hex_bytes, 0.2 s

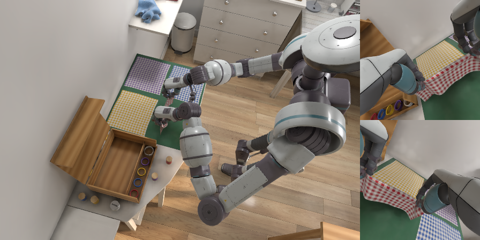R 44 1189 824, -10 99 2, -97 -11 24, 0, tips 24 56 150, 30 73 153, 5 58 153. L 3 1188 651, -10 99 2, 96 10 -24, 0, tips 21 -46 154, 30 -65 156, 6 -63 154. Base. Camera 1328, 8 87 49, 100 -9 0

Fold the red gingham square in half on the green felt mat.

8007B087A79C7FB7FBFFF80080080080080080080080080080085287A87381C7FAFFF800800800800800800800800800800800800
